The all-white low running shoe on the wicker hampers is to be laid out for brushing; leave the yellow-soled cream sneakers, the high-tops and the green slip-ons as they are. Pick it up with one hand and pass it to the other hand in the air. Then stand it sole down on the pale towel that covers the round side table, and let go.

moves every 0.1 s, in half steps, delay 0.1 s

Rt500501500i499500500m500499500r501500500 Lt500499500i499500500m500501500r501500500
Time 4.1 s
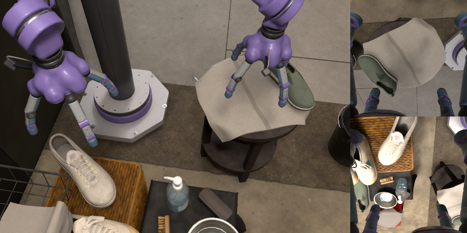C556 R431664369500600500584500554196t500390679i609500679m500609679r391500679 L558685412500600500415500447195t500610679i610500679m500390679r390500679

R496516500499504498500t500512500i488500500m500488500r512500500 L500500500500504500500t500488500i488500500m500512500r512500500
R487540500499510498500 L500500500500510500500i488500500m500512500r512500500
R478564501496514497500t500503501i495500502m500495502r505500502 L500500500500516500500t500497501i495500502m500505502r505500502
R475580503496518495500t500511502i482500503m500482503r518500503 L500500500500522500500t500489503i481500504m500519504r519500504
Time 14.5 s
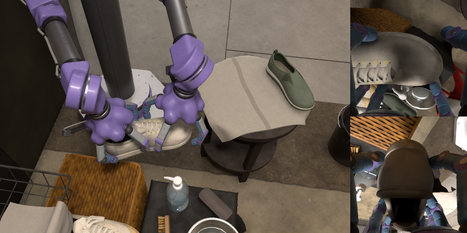C556 R457705370520598510543482588106t500434678i556502678m502560678r436497678 L492704379480598497545511589144t500584679i584500679m500420679r420500679

Lt500495500m500505500r505500500
Lt500497500m500505500r505500500
Lt500498500m500505500r505500500
R500498500 Lt500498500m500505500r505500500
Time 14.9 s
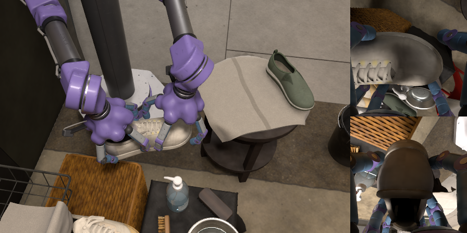C556 R457705370520598510543482588106t500434678i555502678m502560678r436497678 L492704379480598497545511589132t500578679i586500679m500426679r426500679

Lt500498500m500505500r505500500
Lt500497500m500505500r505500500
Lt500495500m500505500r505500500
Lt500495500m500505500r505500500
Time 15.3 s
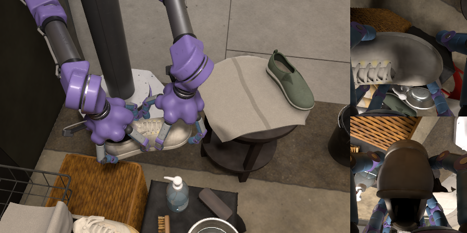C556 R457705370520597510543482588106t500434678i555502678m502560678r436497678 L492704379480598497545511589124t500575678i586500679m500431679r431500679

Lt500495500m500499500r505500500
Lt500495500m500499500r505500500
Lt500495500r499500500
Lt500495500r499500500
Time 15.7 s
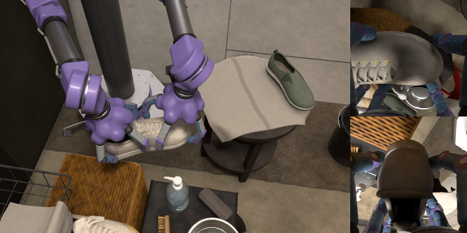C556 R457705370520597510543482589106t500434678i556502678m502560678r436497678 L492704379480598497545511589117t500568678i586500679m500431679r435500679

Lt500495500
Lt500496500
Lt500496500
Lt500496500
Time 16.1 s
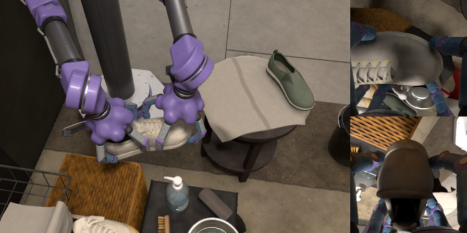C556 R457705370520598510543482589106t500434678i556502678m502560678r436497678 L492704379480598497545511589111t500562679i586500679m500431679r434500679

Lt500496500
Lt500499500i498500500m500502500r502500500
Lt500490498i481500500m500518497r518500497
Lt500479494i463500497m500534492r534500491
Rm479471490r544511484 Lt500471490i455500493m500544487r543500486
Lt500471491i461499494
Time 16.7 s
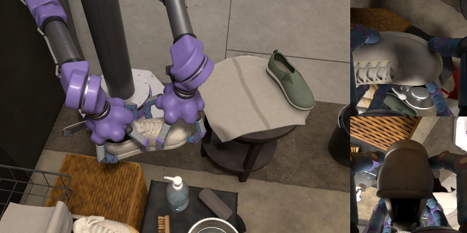C556 R457705370520598510543482589106t500434678i556502678m502560678r436497678 L492704379480598497545511589105t500559678i577501679m499434678r437500678

Rr543511485 Li462498494m501541488
Li464497494r541501487
hold
Li464496494
hold
Rt500514498i481489495m490484497r523504495
Rt500501500i499500500m500499500r501500500
R500500500t500498500i502500500m500502500r498500500 Lt500473491r541503487
Rt500496500i504500500m499504500r496501500
R500500500t500491500i516498500m498514500r490502500
Rt500481500i528497500m496524500r480503500 Li464495494
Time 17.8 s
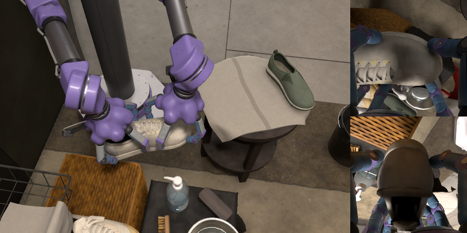C556 R457705370520597510543482589114t500430678i559503678m503563678r433497678 L492704379480598498545511589103t500558678i575502679m499435678r437499678

Rt500488500i522498500r485502500
Rt500496500i511499500m499510500r493501500
Rm500501500r500501500
hold
R497490499t500496500i504500500m500504500r496501500 L504500505498496501500
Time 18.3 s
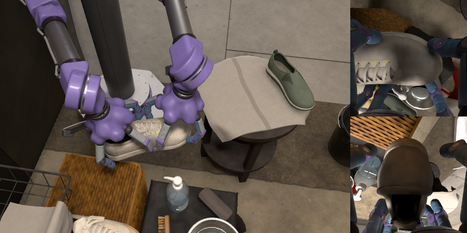C556 R457705370520597510543482588147t500417679i583500679m500584678r417499679 L492704379481598498545511589103t500558678i575501679m499435678r437499678

R489472496 L512506516500490500500
R479456492t500491500i509500500m500509500r491500500 L521512530500486500500i464494494m501541488r541503487
R467446487 L528514535500482500500
R454444482t500492500i509500500m500508500r491500500 L534518544501478497500
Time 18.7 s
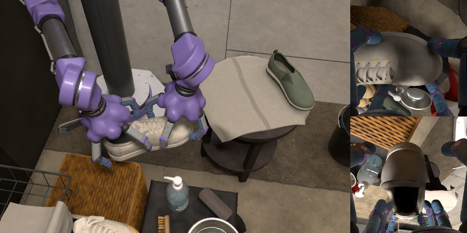C556 R455700369521597510543482588156t500412679i587500679m500588679r413500679 L494706382481598496540511591103t500558678i575501679m499435678r437500678

R441448479501500502500t500494500i507500500m500506500r493500500 L537520549501474497500
R432456479 L541524558501472497500
R429460476t500498500 L548526564499470498500
R426468475m500501500 L552528568499466498500
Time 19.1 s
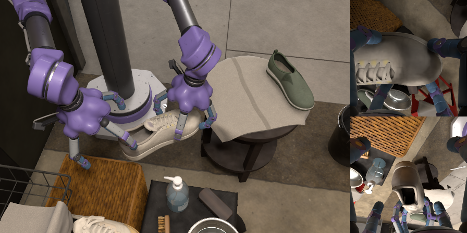C556 R443689365520598509543483588173t500404679i597500679m500596679r404500679 L502710393485599494522510597103t500558678i575501679m498435678r437500678

R429474476 L554528572499464498500
R437482479 L555528574499464498500
R445486482 L555528574499464498500
R463490487 L555526574499464498500
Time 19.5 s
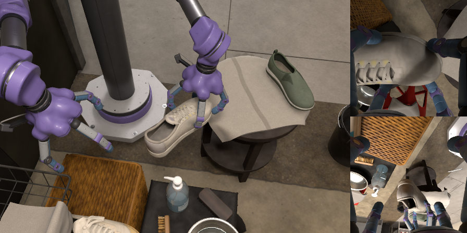C556 R429683360520597510543482588175t500403679i597500679m500597679r403500679 L514716408489599489497510599103t500558678i575501679m498435678r437500678

R484496494 L555526574499464498500
R497500499 L555526574497464499500
L554526572497464499500
L554526572497464499500
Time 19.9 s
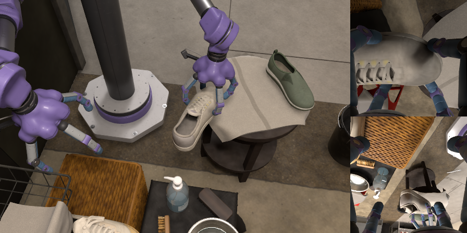C556 R424682359520597510543482588175t500403679i597500679m500597679r403500679 L525722423494599486470511595103t500558678i575501679m498435678r437500678

L553526570497464499500i464493494r542504487
L553526570496464500500
L553526570496464500500
L553528570496464500500
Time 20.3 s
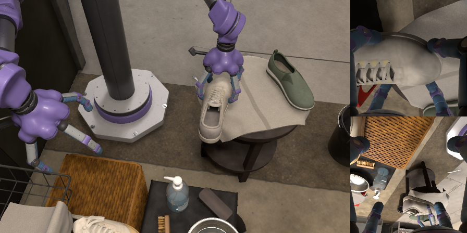C556 R424682359520597510543482588175t500403679i597500679m500597679r403500679 L537728438498599483446513583103t500558678i575500679m498435678r437500678

L550528569496464500500
L550528567496466500500
L548528564496468500500t499473492i465494494m503542488
L545528558496470500500
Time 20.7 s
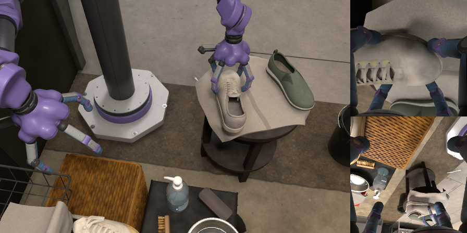C556 R424682359520597510543482588175t500403679i597500679m500597679r403500679 L548734453503598481426515565103t500558678i575500679m498435678r437500678

L541526554496472500500
L536524547496474500500
L529524542496478500500
L523526534496482500500
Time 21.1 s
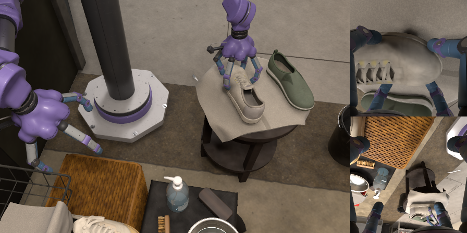C556 R424682359520597510543482588175t500403679i597500679m500597679r403500679 L557740464507598480414516548103t500558678i575500679m498435678r437500678

L519526526496486502500
L515522517498490501500
L507520510t499473491m504542487r543503486
L502514504499498498500
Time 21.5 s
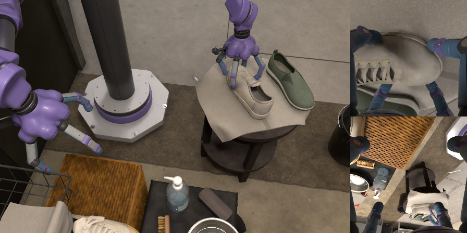C556 R424682359520598510543482588175t500403679i597500679m500597679r403500679 L561745470508597479409516538103t500558678i575500679m498435678r437500678

hold
hold
R500500500
Lt499473492i466493495r543504486
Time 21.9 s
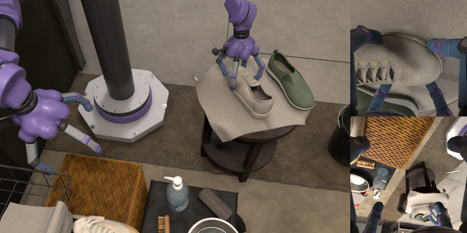C556 R424682359520598510543482588175t500403679i597500679m500597679r403500679 L561746470509597477409517537104t500558678i575501679m499434678r437500678

Lt499480494i474496497m503532492r533503491
Lt500493499i491498500m501511499r512501499
Lt500501500i501500500m500499500r499500500
Lt500503500i503500500m500497500r497500500
Lt500504500i504499500m500495500r495500500
Lt500522500i516499500m501484500r483500500
Li519498499m501482500r483500500
